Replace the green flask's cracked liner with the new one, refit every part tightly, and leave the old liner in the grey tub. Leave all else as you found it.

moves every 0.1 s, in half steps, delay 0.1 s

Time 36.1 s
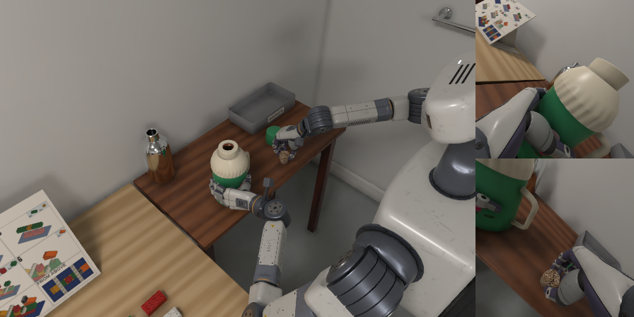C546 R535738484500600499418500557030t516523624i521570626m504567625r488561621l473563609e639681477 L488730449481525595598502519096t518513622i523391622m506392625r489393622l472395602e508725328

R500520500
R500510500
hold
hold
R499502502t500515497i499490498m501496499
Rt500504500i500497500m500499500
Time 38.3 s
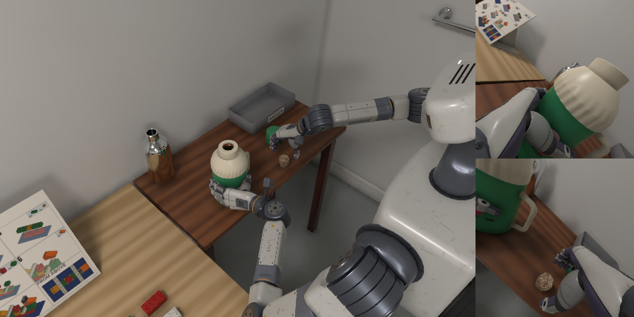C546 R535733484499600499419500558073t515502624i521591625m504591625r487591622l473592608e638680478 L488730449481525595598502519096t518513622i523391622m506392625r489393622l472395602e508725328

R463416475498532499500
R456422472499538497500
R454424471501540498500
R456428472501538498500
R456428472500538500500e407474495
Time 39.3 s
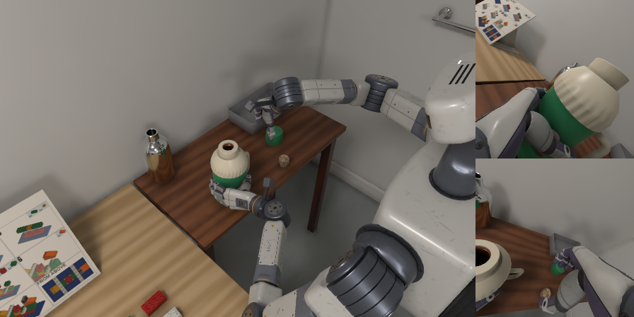C546 R515692470500600499470501595073t515502624i521591625m504591625r487591622l473592608e597666477 L488730449481525595598502519096t518513622i523391622m506392625r489393622l472395602e508725328

R447458467500538500500e421428466
R444472465501538498500e419424456 Le503502499
R440482463501540498500e421426448
R440494460500540500500e420442438
R436502458499538502500e422458430
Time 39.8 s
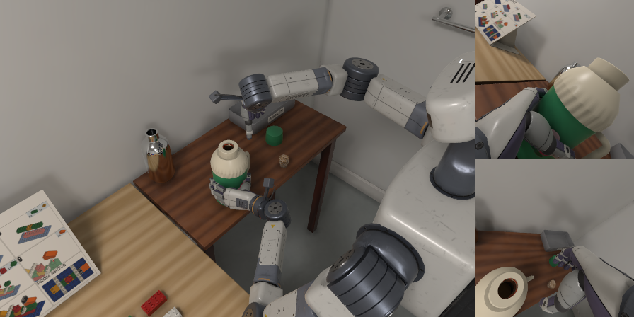C546 R502683461500600500504500600073t515502624i521591625m504591625r487591622l473592608e576647467 L488730449481525595598502519096t518513622i523391622m506392625r489393622l472395602e509725328

R436516458500538500500e423474420
R441528461500534500500e429492421
R460544474500522500500e453508445
R482556490500510500500e481518476
R497552501
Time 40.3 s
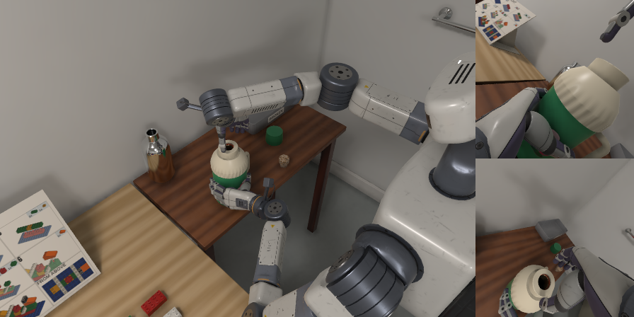C546 R487688450500600500534500594073t515502624i521591625m504591625r487591622l473592608e559642448 L488730449481525595598502519096t518513622i523391622m506392625r489393622l472395602e509725328

R499534502
R500516500
R499506502
hold
hold
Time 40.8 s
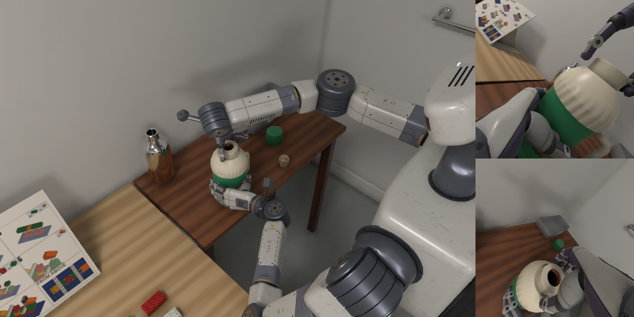C546 R487695450500600500535500594073t515502624i521591625m504591625r487591622l473592608e558645448 L488730449481525595598502519096t518513622i523391622m506392625r489393622l472395602e508726328

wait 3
R497502501
hold
hold
Rt500502500i500498500m500499500r500499500l500499500
Rt500506500i500494500m500495500r500496500l500495501
Rl500493501
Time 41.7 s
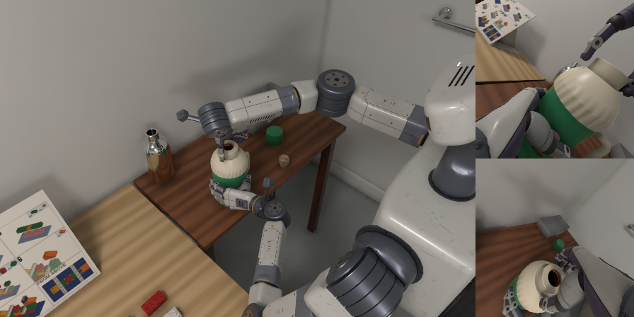C546 R487695450500600500535500594072t515503624i521590625m504590625r487591622l473591608e558646448 L488730449481525595598502519096t518513622i523391622m506392625r489393622l472395602e508726328

Rt499505500i500494500m500495500r500495500l500493501
Rt499505500i500495500m500495500r500495500l500495500
Rt500505500i500495500m500495500r500495500l500496500
Rt500504500i500499500m500495500r500495500l500496500
Rt500499500m500495500r500495500l500495500
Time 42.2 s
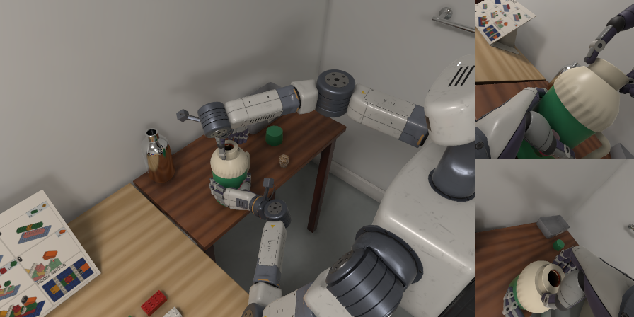C546 R487695450500600500535500594056t515511624i521582625m504582626r487583622l473581609e558646448 L488730449481525595598502519096t518513622i523391622m506392625r489393622l472395602e508726328

Rt500509500i500495500m500498500r500495500l500498500
Rt502524497i500487499m501494499
Rt503538490i499480497m501490497
R499502502500492500500t503539489i499478496m501489497
R499500502500478500500t503539488i499476495m500486496r500497500l500498500
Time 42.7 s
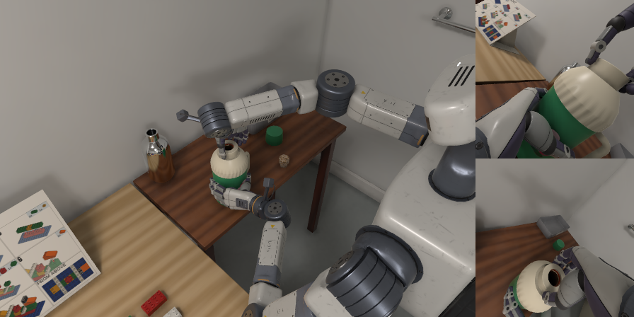C546 R487695450500600500534500594052t515515624i521582625m504582625r487577622l473579609e558646448 L488730449481525595598502519096t518513622i523391622m506392625r489393622l472395602e508726328

R501500503500460500500i499475495m500485497
R500500504500444500500l500498500
R498500504500426500500t497538488m502487497e550484554
R496500503499408502500t491538488i502474495
R497500501499412502500t486538488
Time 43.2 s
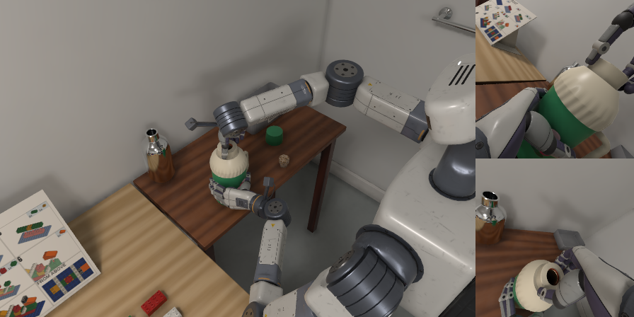C546 R487695450500600500490500599049t527516624i518582625m502579625r488575622l473576609e565644456 L487730450480525595598502521096t519513623i522391621m506392625r489393622l472395602e509725329

R499500502500434500500
R497500501500452500500
R499500502500462500500i500476495e531498523
R501500503500464500500
R500500504500464500500
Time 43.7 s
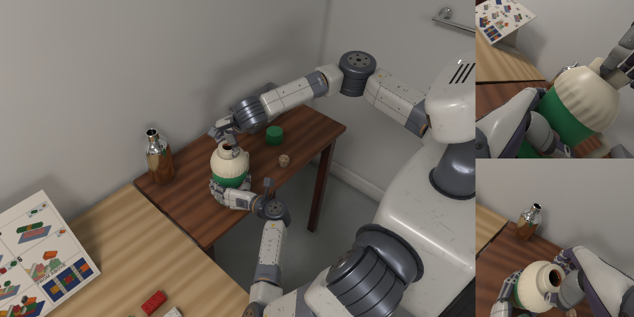C546 R487695450500600499446501584051t511515624i522581625m504582625r487575622l473576609e576643466 L488730450480525595598502520096t518513623i523391622m506392625r489393622l472395602e509725329

R500500504500448500500t504538489i498477496m500485497
R500500504500422500500e554506534
R502500505499402502500
R500500504499398502500e553512529
R497500505499402502500t504539489
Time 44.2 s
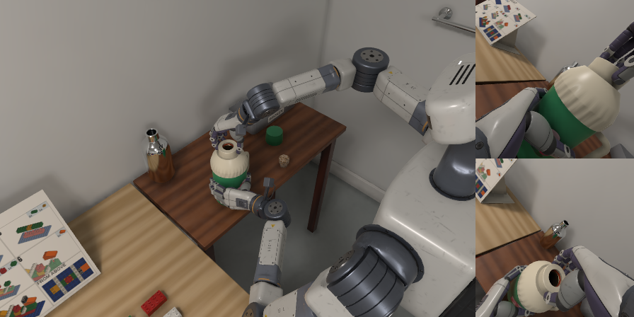C546 R487695450500600500406500534052t512515624i522581625m504582625r487575622l473576609e586645473 L488730450481525595598502520096t518513623i523391621m506392625r489393622l472395602e509725329

R497500505499408502500e516520509
R497500505499410502500 Lt495457501i499535505m499526501
R498500504499410502500
R496500503499408502500
R496500503500404500500
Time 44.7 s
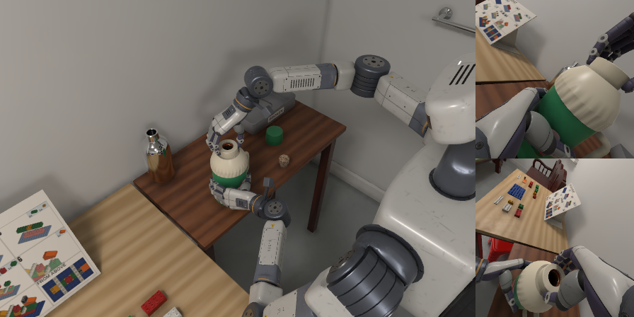C546 R487695450500600500411500455052t514515624i522581625m504582625r487575622l473576609e589651475 L488730450481525595598502520096t518513623i523391622m506392625r489393622l472395602e509725329

R495500502500400500500
R496500500499400502500e411500438
R496502498499406502500e409478428
R498502499499426502500t503539488
R498500499498458499500
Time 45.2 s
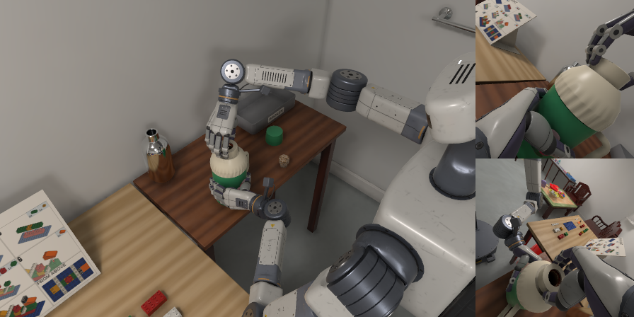C546 R487695451499600500473500404052t515515624i522581625m504582625r487575622l473576609e571654462 L488730449481525595598501520096t518513623i523391621m506392625r489393622l472395602e509725329

hold
R498502499500496500500
hold
hold
Rt501534491i499479496m500488497
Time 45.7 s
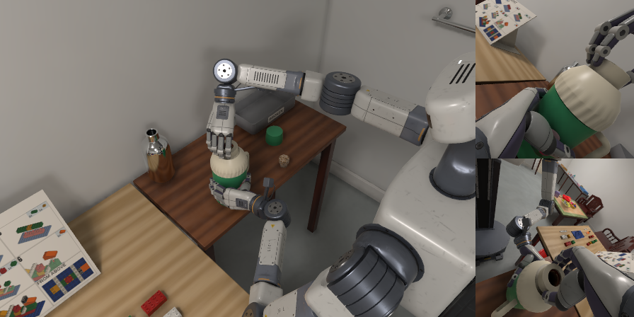C546 R487695451500600500484500401052t516515624i522581625m504582625r487575622l473576609e565652456 L488730449481525595598502519096t518513623i523391622m506392625r489393622l472395602e509725328

R496500498498502499500t500515498i499491499m500495499
R498500499498512499500t500499500i500501500m500501500r500501500l500501500
R498500499500528500500t500497500i500503500m500503500r500503500l500503500
R497502501500556500500t500496500i500505500m500505500r500505500l500505500
R499502502498582499500t501488499i500511500m500509500r500514500l500511500e585508569
R502500501497596501500i500507500m500504500
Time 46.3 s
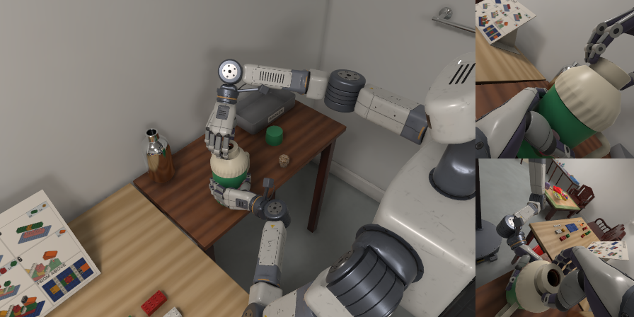C546 R487695451500600500464500407059t515510624i522585625m504585625r487577622l472579609e571654462 L488730449481525595598502519096t518513622i523391622m506392625r489392621l472395602e509725328

R502500501499598502500t500495500i499501500e583470556
R498500499499596502500t499501501l500503499
R498500499498588499500t499503501
R499500497498582499500
R500500500500582500500
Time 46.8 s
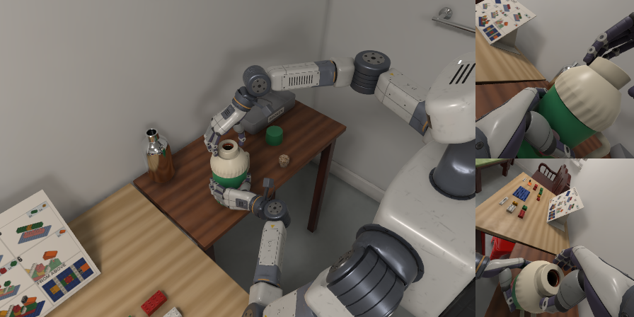C546 R487695451500600500410500457072t515502624i521590626m504589625r487590622l472590609e589647475 L488730449481525595598502519096t518513623i523391622m506392625r489392621l472395602e508725328

R500502500499582502500t500501500e500462496
R499502502497582501500e488500493
R497500501498592499500e465526485
R497500501499604497500
R497500501500612500500
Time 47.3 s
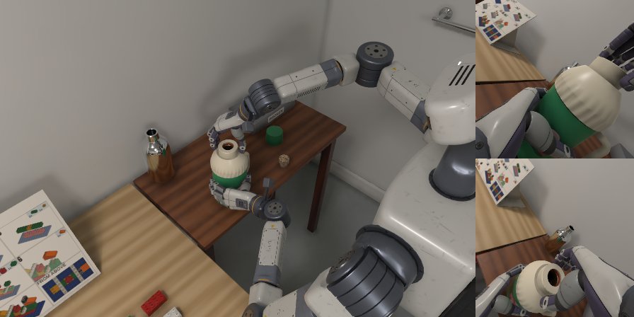C546 R487695450500600499404500528070t515504625i521589626m504589625r487590622l472591609e587642473 L488730449481525595598502519096t518513623i523391622m506392625r489392621l472395602e508725328

R497502501501614498500e420490445
R497502501501614498500e414486433
R499500502499616497500e416486425
R500500500499616497500
R500500500499612497500
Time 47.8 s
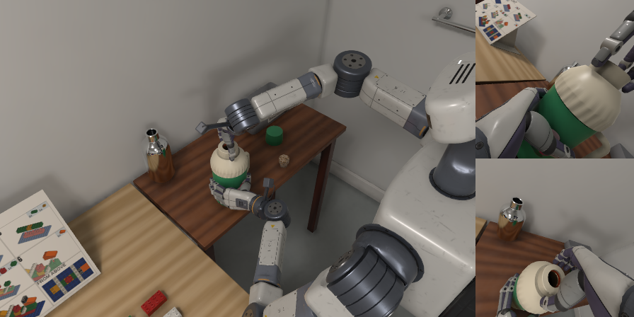C546 R487695451499600499480501598069t515504625i521589626m504589625r487590622l472591609e569640459 L488730449481525595598502519096t518513622i523391622m506392625r489392621l472395602e509725328

R501504498499578497500
R501502498499536497500
hold
hold
hold
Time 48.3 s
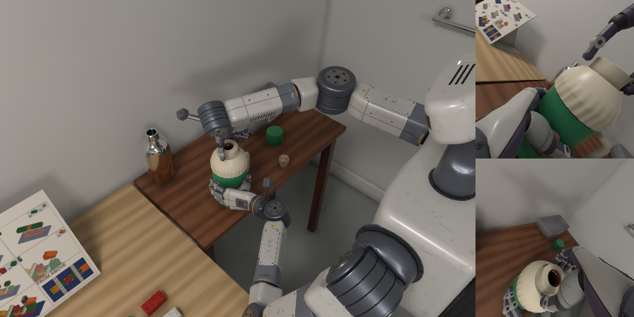C546 R487695450500600499535501594069t515504625i521589626m504589625r487590622l472591609e558643448 L488730449481525595598502519096t518513622i523391622m506392625r489392621l472395602e509725328

Rt500504500i500496500m500495500r500496500l500493501
hold
Rt500504500i500496500m500495500r500496500l500494500
Rt500504500i500496500m500495500r500495500l500496500
Ri500495500m500495500r500495500l500496500
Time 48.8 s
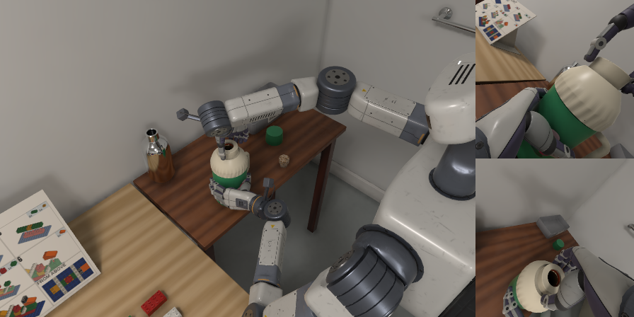C546 R487695450500600499535501594061t515508625i521585626m504584625r487586622l472583609e558643448 L488730449481525595598502519096t518513622i523391622m506392625r489392621l472395602e509725328

Rt500504500i500495500m500495500r500495500l500495500
Rt500504500i501500500m500500499r500495500l500496500
Rt500502500i500499500m500499500r500495500l500499500
Rt500510499i500495499m500497499
Rt501517498i499490499m500494499
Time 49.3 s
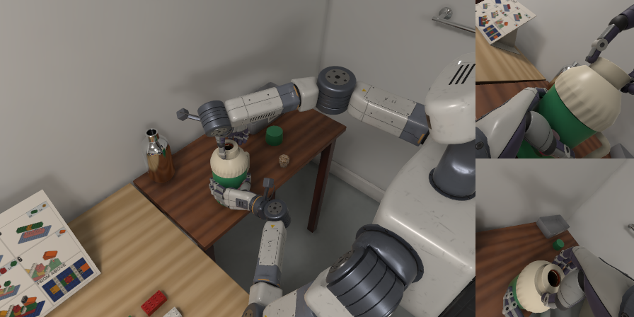C546 R487695450500600499535501594056t515511625i521583626m504581625r488578622l472578609e558643448 L488730449481525595598502519096t518513622i523391622m506392625r489392621l472395602e509725328

R499500502500482500500t501519497i500489499m500493499 Lt497457501i497535505
R499500502502440501500t501520497i500487499m500491499r500499500l500499500e537482545
R498500504502402501500r500497500l500498500
R501500503500384500500e578478579
R499500502499382502500
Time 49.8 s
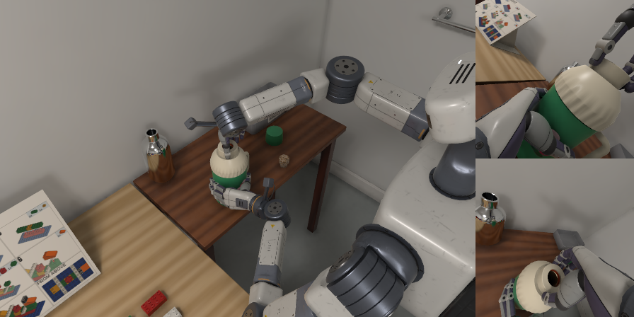C546 R487695450500600500488500599052t516513624i521581625m503580625r488574622l472577609e565641455 L488730449481525595598502519096t518513623i523391621m506392625r489393621l472395602e509725328

R497500501499382502500e586494567
R497500501499384502500
R500500500500384500500
R499500502499390502500e558514536
R497500501499400502500
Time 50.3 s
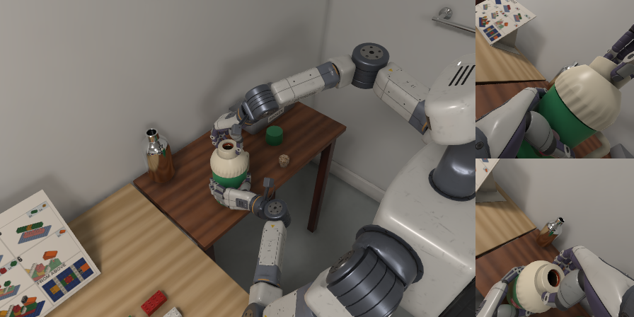C546 R487695450501600500409501541052t516513624i521581625m503580626r488573622l472576609e585641472 L488730449481525595598502519096t518513623i523391621m506392625r489393622l472395602e508725328

R497500501499410502500
R497500501499414502500
R499500502499416502500
R499500502500416500500t499521497e478530490
R497500501502412501500
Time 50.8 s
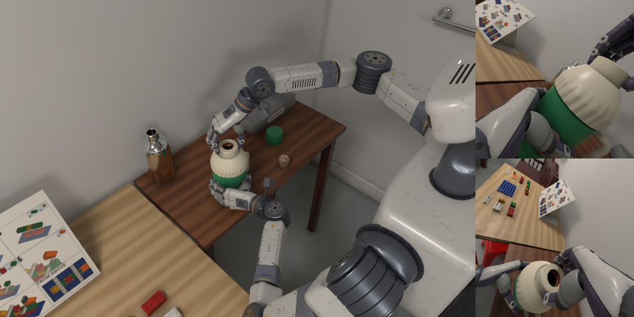C546 R487695451500600499406500465052t516513624i521581625m503579626r488573622l472576609e590648475 L488730449481525595598502519096t518513623i523391621m506392625r489393622l472395602e509725328

R497500501502402501500
R500500500499400502500e424516452
R497500501499406502500
R497500501502410501500
R498500499500434500500
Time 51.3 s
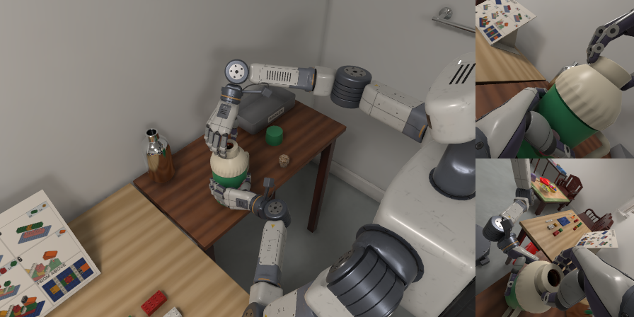C546 R487694451499600499463499407052t516513624i521581626m503580626r488573622l472576609e574653465 L488730449481525595598502520096t518513623i523391621m506392625r489393622l472395602e509725328

R500502500501466498500
hold
hold
Rt498520496m501492498
Rt498514498i499491499m501494499
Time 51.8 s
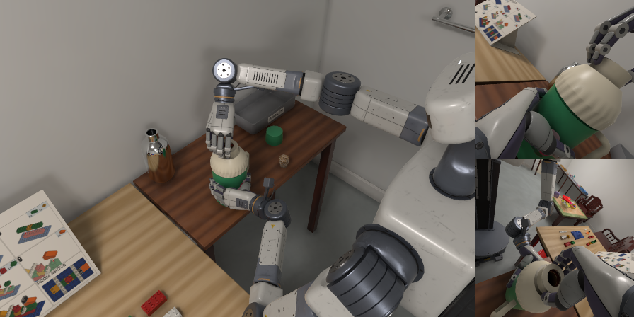C546 R487694450500600499484499401052t516513624i521581626m503580626r488573622l472576609e564652456 L488730449481525595598502519096t518513623i523391621m506392625r489393622l472395602e509725328

Rt499504500i500497500m500498500
R499500502500504500500t500499500i500501500m500501500r500501500l500501500
R499500502500514500500t500497500i500504500m500504500r500504500l500504500
R499502502500530500500t500495500i500506500m500506500r500507500l500507500
R499502502500558500500t500492500i500508500m500509500r500515500l500513499e568508560
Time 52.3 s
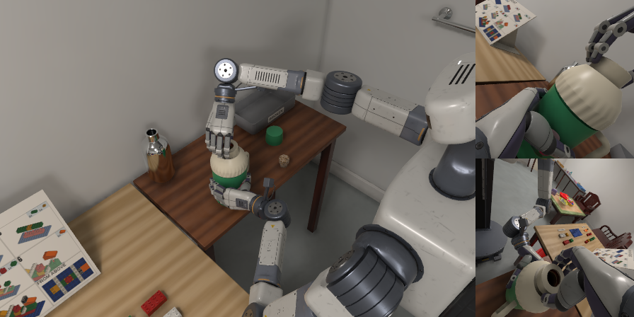C546 R487694450500600500478500403058t516510624i521584626m504582626r488576622l472579609e566652457 L488730449481525595598502519096t518513623i523391621m506392625r489393622l472395602e509725328

R501500503500584500500t500495500i500504500m500506500l500511499
R502500501498594499500t499498500e590488565
R500500500497598501500m500500499e582466551 Lt496457501
R498500499499596502500
R500498500499588502500
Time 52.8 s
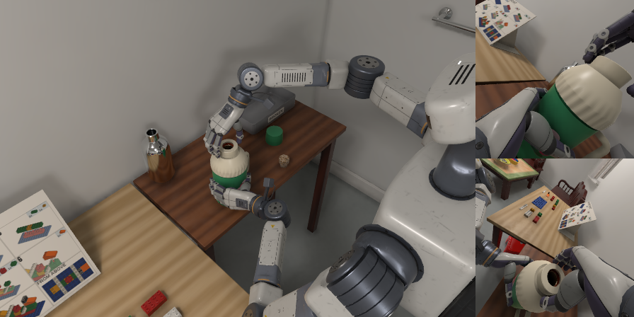C546 R487694451500600500417500444070t515504624i521589626m504589625r487589622l472591608e584650472 L488730449481525595598502519096t518513623i523391621m506392625r489393622l472395602e509725328

R500500500497582501500e526440507
R497500501498582499500
R498502499498582499500e495466493
R498502499500582500500e485510494
R499502502500592500500e466524486
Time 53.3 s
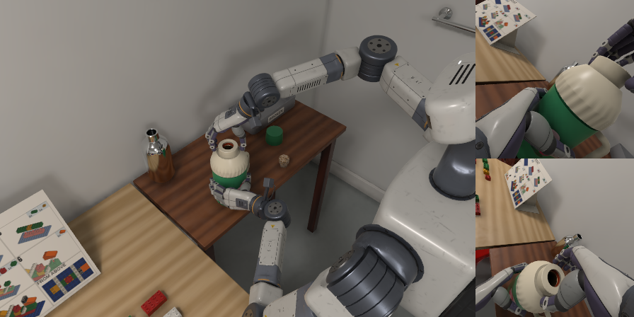C546 R487695450500600499401500515070t515504624i521589626m504589625r487589622l472591608e590637474 L488730449481525595598502519096t518513623i523391621m506392625r489393622l472395602e509725328

R497500501500606500500
R496498500500614500500
R497500501501616498500e420486443
R499502502499616497500
R499500502499614497500
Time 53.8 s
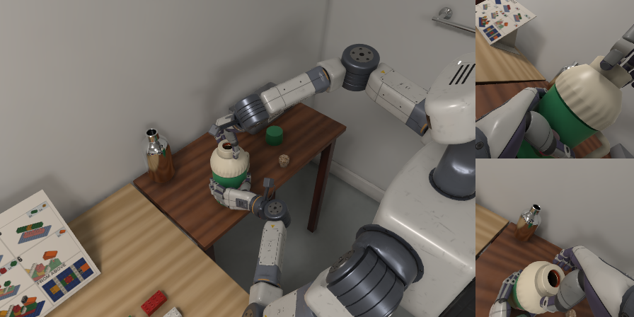C546 R487695450499600499446500584070t515504624i521589626m504589625r487589622l472591608e576638466 L488730449481525595598502519096t518513623i523391621m506392625r489393622l472395602e509725328

R500502500499612497500e419512422
R500502500499608497500
R501502498499574497500
R501502498499532497500
hold
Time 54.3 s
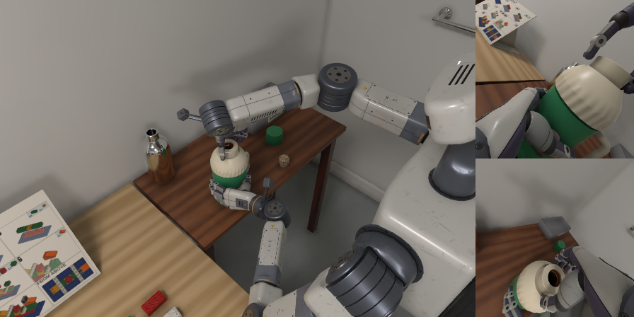C546 R487694450499600499534501594070t515504624i521589626m504589625r487589622l472591608e559641448 L488730449481525595598502519096t518513622i523391622m506392625r489393622l472395602e509725328

hold
R497502501500500500500
hold
hold
Rt500505500i500496500m500495500r500496500l501493501
hold
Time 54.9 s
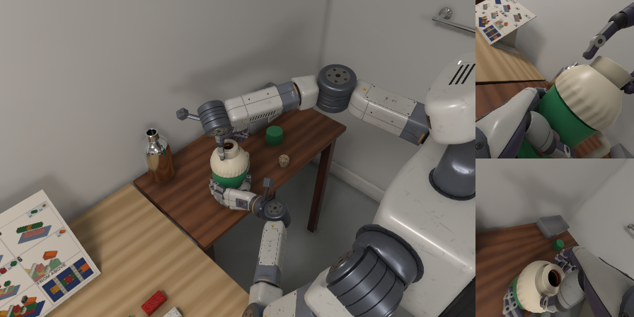C546 R487694450500600499535501594070t515504624i521589626m504589625r487589622l472591608e558642447 L488730449481525595598502519096t518513623i523391621m506392625r489393622l472395602e509725328

Rt500505500i500496500m500495500r500496500l500494500
Rt500504500i500496500m500495500r500496500l500496500
Rt500504500i500496500m500495500r500495500l500496500
Rt500504500i500496500m500495500r500495500l500495500
Rt500499500i500495500m500501500r500495500
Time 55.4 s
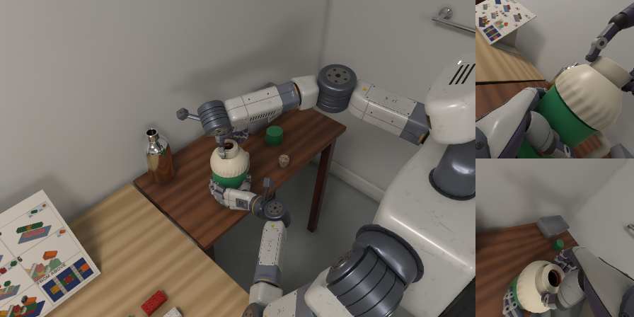C546 R487694450500600499535501594056t515511624i521583626m504582625r488583622l473581609e558642447 L488730449481525595598502519096t518513623i523391621m506392625r489393622l472395602e509725328

Rt500503500i500499500m500499500r500496500l500499500
Rt500512499i500496499m500497499
Rt501520498i499492499m500495499
R499500502500478500500t501520497i499490499m500494499
R499500502500436500500t501521497i499488499m500492499r500498500l500498500
